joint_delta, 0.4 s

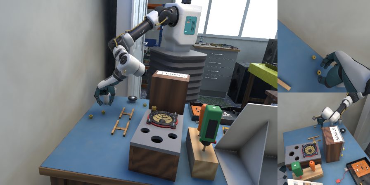R joints -10 56 95 23 -101 120, 282 -612 70, 0 0 -100, -44 -90 0, 27, tips 14 26 125, 24 68 125, 6 67 125, -10 40 66, -22 39 60. Torso joints 391. Base. Camera 1092 -833 456, -84 41 -36, 41 91 7

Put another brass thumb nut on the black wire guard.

R514464456483489539501t500500500i500501500m500500500r500500500l500500500 B500500500
